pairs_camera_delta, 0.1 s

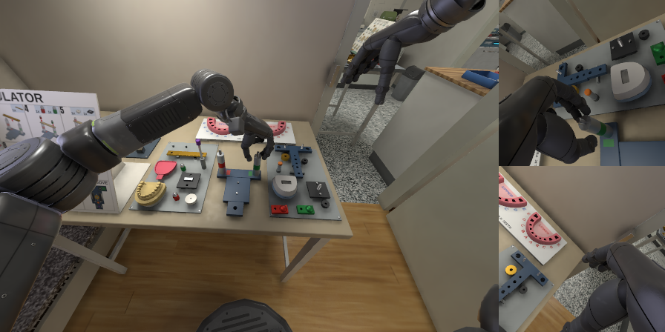R 259 -181 384, -4 69 72, -20 -71 67, 96, tips 15 -12 123, 21 106 124, 4 106 125, -13 107 122, -28 104 102. L 21 -30 489, -4 69 72, -93 23 -27, 28, tips 15 -25 124, 23 -68 126, 6 -68 125, -10 -40 66, -22 -39 60. Base. Camera 1250, 4 -69 -72

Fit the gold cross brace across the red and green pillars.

R: position x=+0 y=+0 z=+0 rotation rx=+0.1 ry=+0.0 rz=+0.0 | L: position x=-2 y=-24 z=-14 rotation rx=+0.0 ry=-1.4 rz=-1.4 grip=+4 thumb thumb_x=+0 thumb_y=+2 thumb_z=+0 index index_x=+0 index_y=-2 index_z=+0 middle middle_x=+0 middle_y=-3 middle_z=+0 ring ring_x=+0 ring_y=+0 ring_z=-1 little little_x=+0 little_y=+0 little_z=+0
